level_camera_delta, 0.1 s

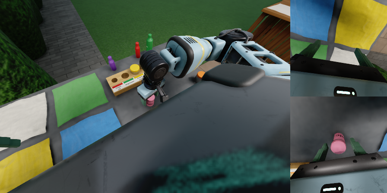R 25 421 225, -1 100 -1, -75 -1 -66, 71. L -419 301 -14, 0 100 0, -86 0 -52, 110. Base. Head -31 61. Camera 1285, 0 87 49, 100 0 0

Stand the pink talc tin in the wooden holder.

R500510500 L500500500 B500500500
